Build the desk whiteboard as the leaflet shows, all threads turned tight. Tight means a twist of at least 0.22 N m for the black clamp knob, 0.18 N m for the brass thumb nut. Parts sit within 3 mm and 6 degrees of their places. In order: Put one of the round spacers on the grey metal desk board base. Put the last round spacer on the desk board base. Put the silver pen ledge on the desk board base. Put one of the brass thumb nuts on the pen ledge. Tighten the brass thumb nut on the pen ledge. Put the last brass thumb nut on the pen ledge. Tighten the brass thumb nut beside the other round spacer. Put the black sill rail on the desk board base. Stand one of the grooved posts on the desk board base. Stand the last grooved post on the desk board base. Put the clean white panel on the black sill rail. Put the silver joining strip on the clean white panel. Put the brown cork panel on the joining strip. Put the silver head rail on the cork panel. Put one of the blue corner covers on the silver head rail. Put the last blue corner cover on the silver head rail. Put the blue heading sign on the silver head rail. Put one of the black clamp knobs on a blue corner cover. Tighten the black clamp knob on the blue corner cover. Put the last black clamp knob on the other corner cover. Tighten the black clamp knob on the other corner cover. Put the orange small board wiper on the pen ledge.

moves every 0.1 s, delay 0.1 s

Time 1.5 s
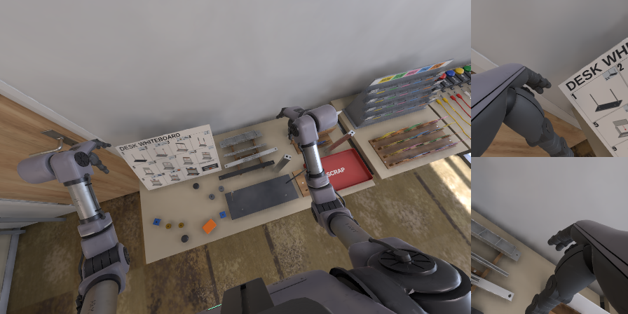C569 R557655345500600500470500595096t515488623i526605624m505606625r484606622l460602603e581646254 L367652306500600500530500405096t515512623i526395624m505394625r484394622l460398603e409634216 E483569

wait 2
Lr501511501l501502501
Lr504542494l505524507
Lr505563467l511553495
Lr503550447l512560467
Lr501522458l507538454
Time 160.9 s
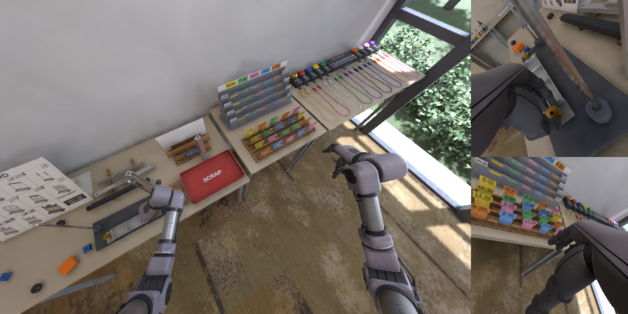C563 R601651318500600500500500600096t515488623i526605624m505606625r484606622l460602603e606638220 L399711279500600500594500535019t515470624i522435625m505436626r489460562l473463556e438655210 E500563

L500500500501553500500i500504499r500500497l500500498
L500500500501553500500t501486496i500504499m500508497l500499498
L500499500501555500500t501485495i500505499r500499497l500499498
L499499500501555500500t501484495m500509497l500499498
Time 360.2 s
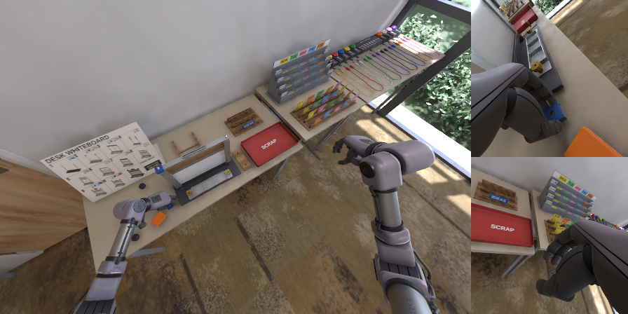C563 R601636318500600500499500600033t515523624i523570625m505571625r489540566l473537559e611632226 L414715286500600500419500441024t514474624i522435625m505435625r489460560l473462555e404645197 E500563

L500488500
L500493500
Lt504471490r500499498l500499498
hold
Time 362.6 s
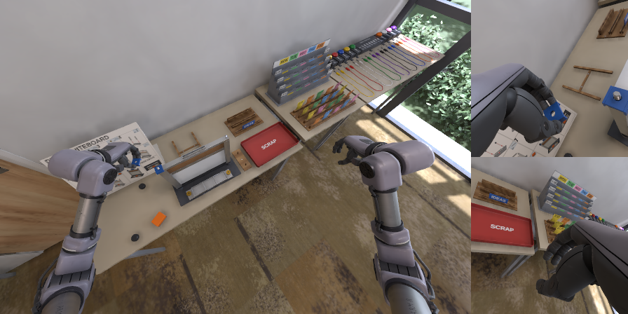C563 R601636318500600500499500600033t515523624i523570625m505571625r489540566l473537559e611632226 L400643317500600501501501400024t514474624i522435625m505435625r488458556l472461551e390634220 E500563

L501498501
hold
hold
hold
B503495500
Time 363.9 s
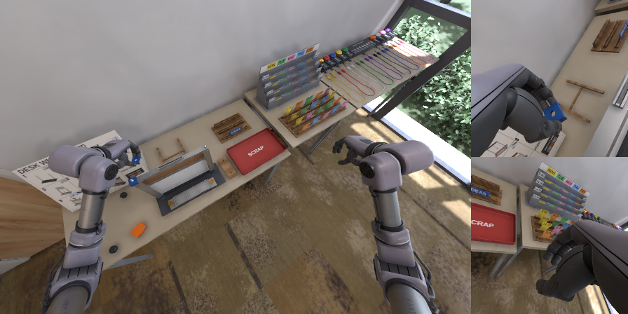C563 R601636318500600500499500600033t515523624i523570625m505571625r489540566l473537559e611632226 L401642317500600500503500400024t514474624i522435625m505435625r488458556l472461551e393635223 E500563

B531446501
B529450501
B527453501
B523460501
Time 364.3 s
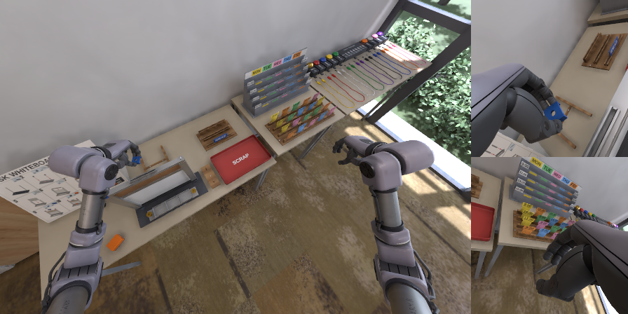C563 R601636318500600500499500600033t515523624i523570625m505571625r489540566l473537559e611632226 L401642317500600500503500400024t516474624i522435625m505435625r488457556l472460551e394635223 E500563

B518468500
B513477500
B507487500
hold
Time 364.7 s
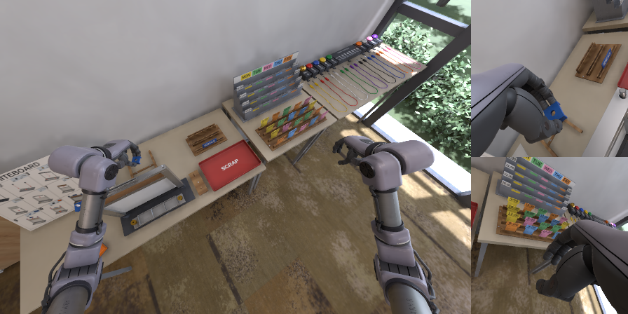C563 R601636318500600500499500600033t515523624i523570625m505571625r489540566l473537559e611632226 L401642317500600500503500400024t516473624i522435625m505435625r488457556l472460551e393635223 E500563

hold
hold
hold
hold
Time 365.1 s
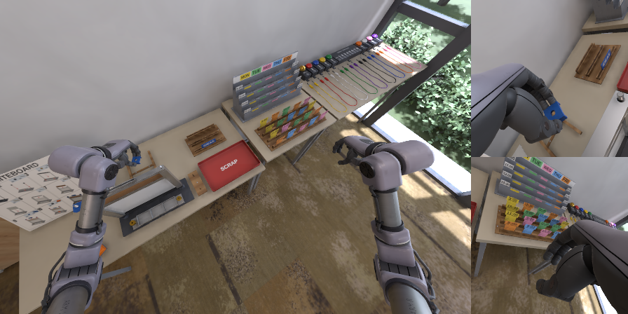C563 R600636318500600500499500600033t515523624i523570625m505571625r489540566l473537559e611632226 L400642317500600500503500400024t516473624i522435625m505435625r488457556l472460551e394635223 E500563

hold
hold
L507499498500496500500t503472490
L515497496500492500500
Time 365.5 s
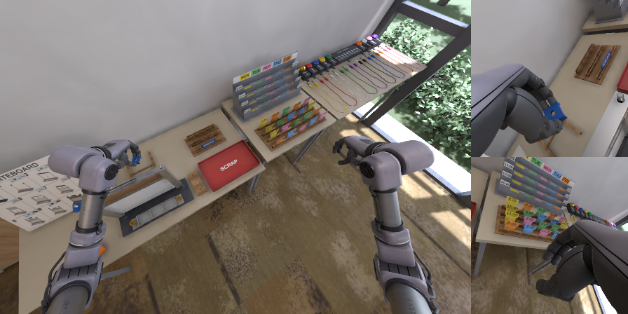C563 R600636318500600500499500600033t515523624i523570625m505571625r489540566l473537559e611632226 L401642317500600500503500400024t516473624i522435625m505435625r488457556l472460551e393635223 E500563

L523496495500488500500
L527495494500484500500
L531494493500482500500
L532494492499483501500
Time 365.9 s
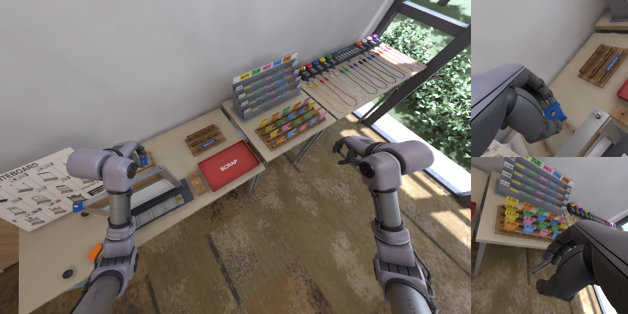C563 R600636318500600500499500600033t515523624i523570625m505571625r489540566l473537559e611632226 L411640315501600501524500403024t515474624i522435625m505435625r488457556l472460551e412644229 E500563

L530495493499484501500
L527496494499486500500
L518502496499491500500
L509507498499495501500
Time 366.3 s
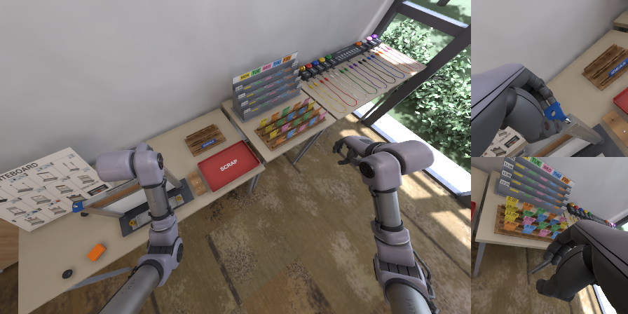C563 R601636318500600500499500600033t515523624i523570625m505571625r489540566l473537559e611632226 L423638312501600500545500411024t515474624i522435625m505435625r488457556l472460551e445648237 E500563

L502506499
L501503500499500500500
hold
hold
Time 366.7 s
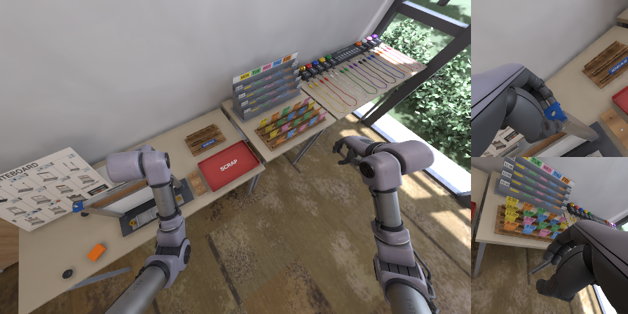C563 R601636318500600500499500600033t515523624i523570625m505571625r489540566l473537559e611632226 L425640312500600499547499412024t515474624i522435625m505435625r488457556l472460551e451649236 E500563

L500503500
L500506500
L499508499
L499509499501501499500
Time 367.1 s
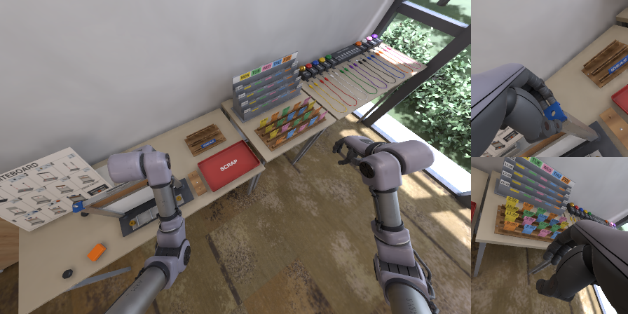C563 R601636318500600500499500600033t515523624i523570625m505571625r489540566l473537559e611632226 L425642312500600499547499412024t515474624i522435625m505435625r488457556l472460551e451649236 E500563

L500510500
L500510500
L500508500
L499507500
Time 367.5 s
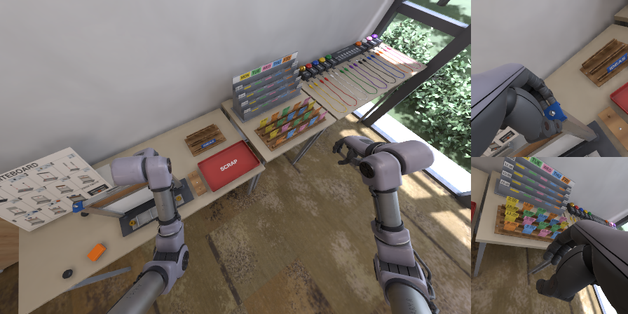C563 R601636318500600500499500600033t515523624i523570625m505571625r489540566l473537559e611632226 L424646311501600500546499411024t515474624i522435625m505435625r488457556l472460551e450651231 E500563

L499505499t502472490
L500501500
hold
hold
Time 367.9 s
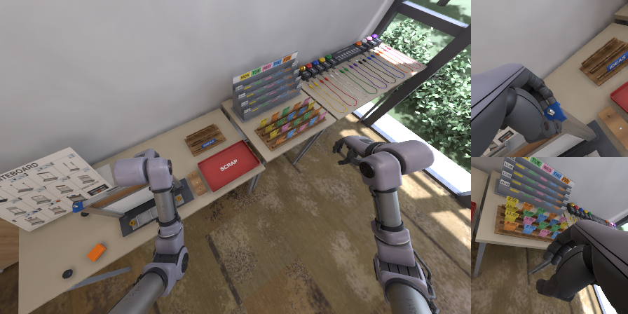C563 R601636318500600500499500600033t515523624i523570625m505571625r489540566l473537559e611632226 L424647311501600500546499411024t514473624i522435625m505435626r488457556l472460551e449651230 E500563

Lt502478493i499512496m500511496
Lt501493498i500504499m500504499
Lt500501500i500499500m500499500
hold
Li500499500m500499500
Lt500500499i500499500m500499500
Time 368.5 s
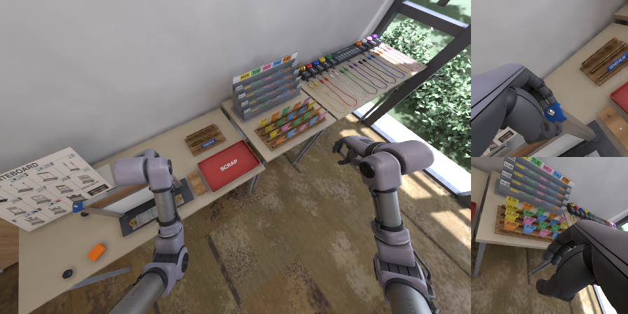C563 R601636318500600500499500600033t515523624i523570625m505571625r489540566l473537559e611632226 L424647311501600500546499411028t514476624i522433626m505434626r488457556l472460551e450651230 E500563

Lt500502500i500497500m500497500
Lt500506500i501494500m500493500r500501503l500501502
Lt501506501i501493500m500492500r500501505l501502505
Lt501504500m500495499r500501505l501502506
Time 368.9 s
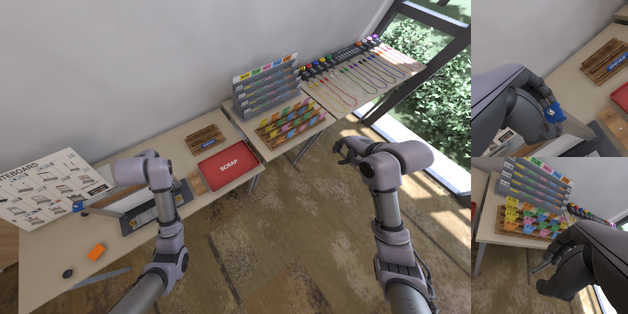C563 R601636318500600500499500600033t515523624i523570625m505571625r489540566l473537559e611632226 L424647311501600500546499411033t514478624i523430626m505430626r488457557l472460552e449651230 E500563

Lt501501500r500501505l500501505
Lr500501505l500500503
L500499500r500501504l500500502
L500493500
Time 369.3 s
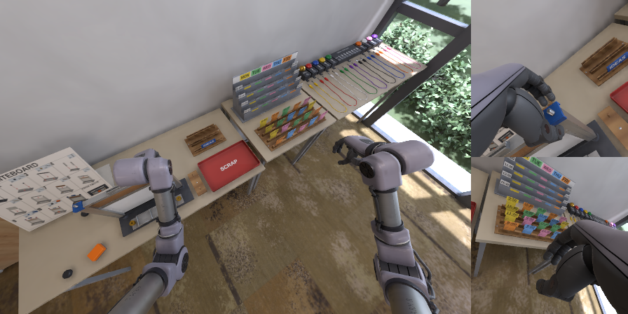C563 R601636318500600500499500600033t515523624i523570625m505571625r489540566l473537559e611632226 L424647311501600500546499411042t515482624i523425626m505425625r489459563l473462558e450651230 E500563

L498485501t500498500i500503499m500501500r500501501
L492480505501500500500t500495500i499506499m500505500
L484479510502500501500t500492500i500505500m500508500
L475487515502500502500t500496500i500503500m500504500
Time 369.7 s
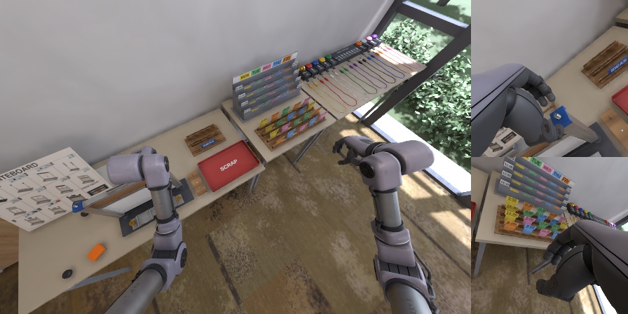C563 R601636318500600500499500600033t515523624i523570625m505571625r489540566l473537559e611632226 L423642312501600500546500411038t515480624i523428625m505427625r489460566l473462559e447649235 E500563

L469499518503499502500t500497500i500504500m500504500
L469515517503499502500t500497500i500504500m500504500
L474529515502499502500i500504500
L477538513502499501500t500499500i500500501m500501500
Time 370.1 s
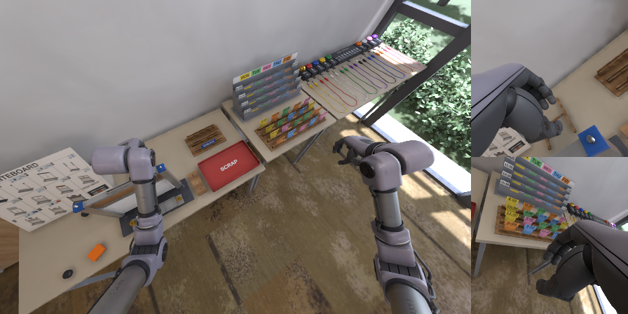C563 R600636318500600500499500600033t515523624i523570625m505571625r489540566l473537559e611632226 L410641320498600504547505412026t515474624i522433625m505433625r489460566l473462559e431648236 E500563

L480538512503500501500t501490498i500504499m500504499r500500498l500500499
L484530509503500501500t500498500i500501500m500500501r500500501l500500501
L490521506t500495499i500504499m500503499r500499500l500501500
L496511503t499503501i500499500m500498500r500500501l500500501
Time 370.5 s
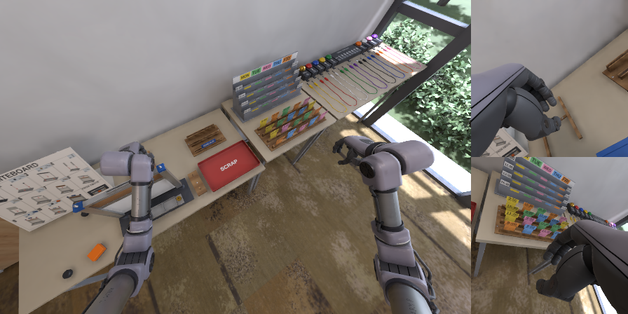C563 R601636318500600500499500600033t515523624i523570625m505571625r489540566l473537559e611632226 L401656325496600507547508412016t516468623i522436625m505437625r489460565l473462559e423648229 E500563

Lm500499500
Li500498501m500498501
hold
Lt500501500
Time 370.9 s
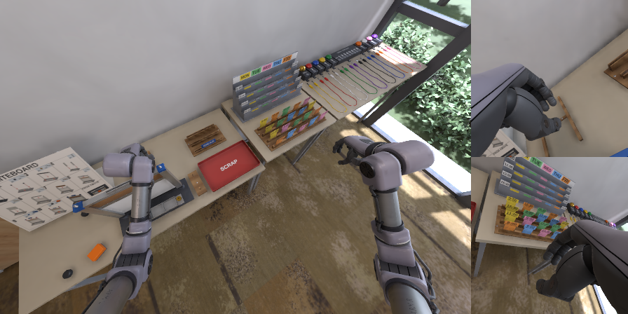C563 R601636318500600500499500600033t515523624i523570625m505571625r489540566l473537559e611632226 L400659326496600507547508412020t515470624i522435625m505435625r489460566l473462560e422648228 E500563

B504496500
B511488500
B519478500
B525470500
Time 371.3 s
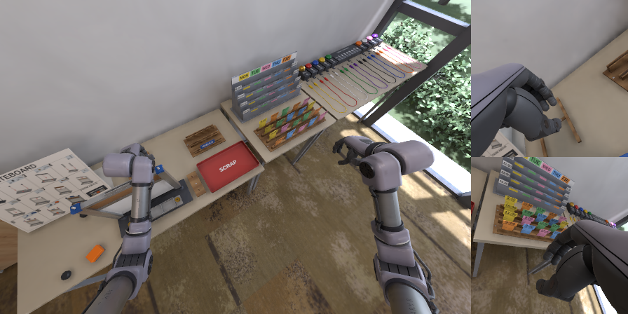C563 R600636318500600500500500600033t515523624i523570625m505571625r489540566l473537559e610632225 L400659326496600507547508412021t515471624i522435626m505435625r489460566l473462560e421648227 E500563

L501500501 B531463500
B536457500
B540453500
B542451500
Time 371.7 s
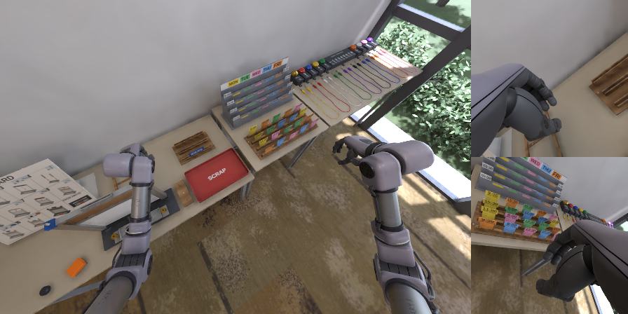C563 R600636318500600500499500600033t515523624i523570625m505571625r489540566l473537559e609632224 L400659326496600507547508412021t515471624i522435626m505435625r489460566l473462560e419648226 E500563

B542451500
B540453499
B538455499
B534459500
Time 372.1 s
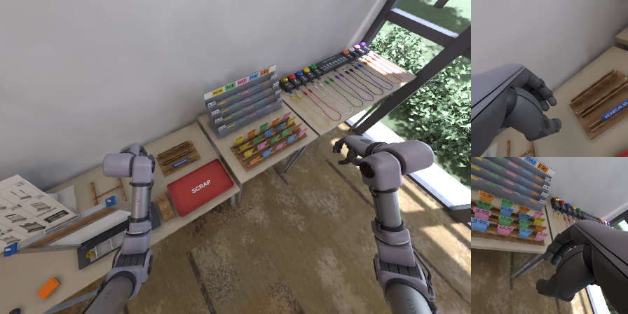C563 R600636318500600500499500600033t515523624i523570625m505571625r489540566l473537559e609632224 L400659326496600507547508412021t515471624i522435626m505435625r489460566l473462560e419648226 E500563

B529466500
B523473500
B516482500
B508491500
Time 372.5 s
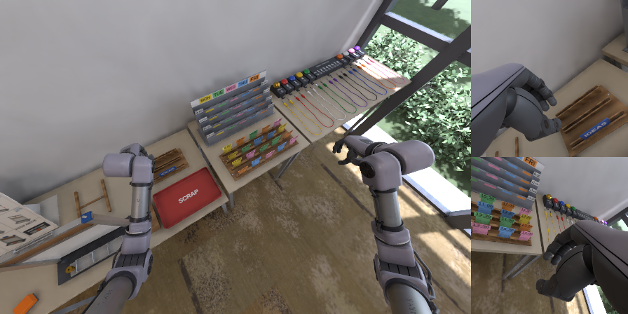C563 R601636318500600500499500600033t515523624i523570625m505571625r489540566l473537559e610632225 L400659326496600507547508412021t515471624i522435626m505435625r489460566l473462560e421649227 E500563

hold
hold
hold
hold
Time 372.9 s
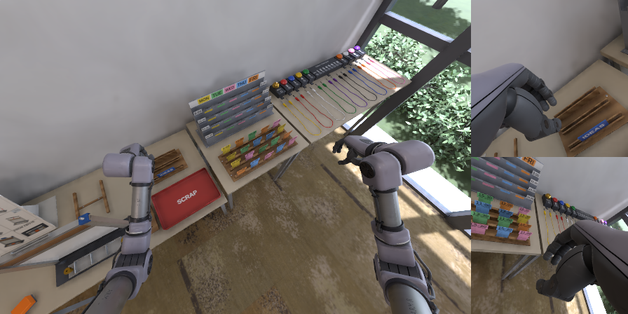C563 R600636318500600500499500600033t515523624i523570625m505571625r489540566l473537559e611632226 L400659326496600507547508412021t515471624i522435626m505435625r489460566l473462560e422648228 E500563

hold
hold
L500507501
L500517503
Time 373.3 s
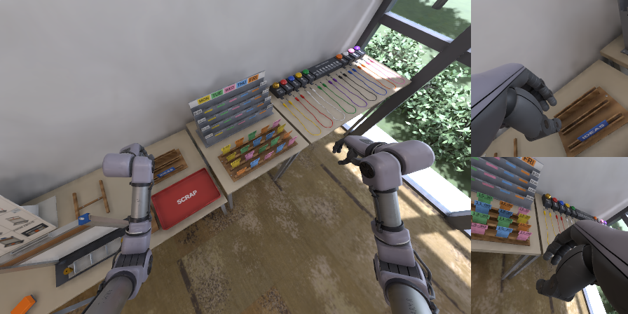C563 R601636318500600500499500600033t515523624i523570625m505571625r489540566l473537559e611632226 L400659326496600508547508412021t515471624i522435626m505435625r489460566l473462560e422648228 E500563

L501531505
L501542507
L501549507
L501550507
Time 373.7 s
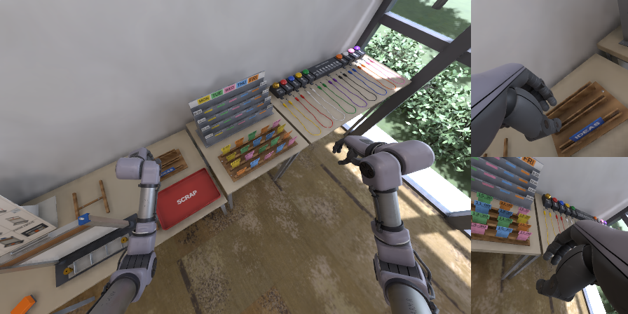C563 R601636318500600500499500600033t515523624i523570625m505571625r489540566l473537559e611632226 L400674328496600507547508412021t515471624i522435626m505435625r489460566l473462560e425650226 E500563

L501551506
L500547506
L500534504
L500521502
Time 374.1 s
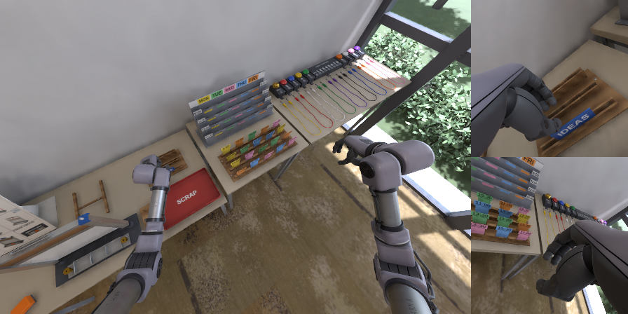C563 R601636318500600500499500600033t515523624i523570625m505571625r489540566l473537559e611632226 L400695331496600507547508412021t515471624i522435626m505435625r489460566l473462560e429651226 E500563

L500510501
hold
L500500500
hold
L500502500
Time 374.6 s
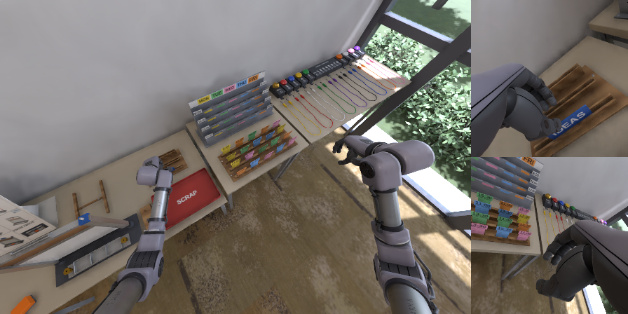C563 R601636318500600500499500600033t515523624i523570625m505571625r489540566l473537559e611632226 L401699331496600507547508412021t515471624i522435626m505435625r489460566l473462560e430651227 E500563

L500508500
L501514500
L501520500
L501523501
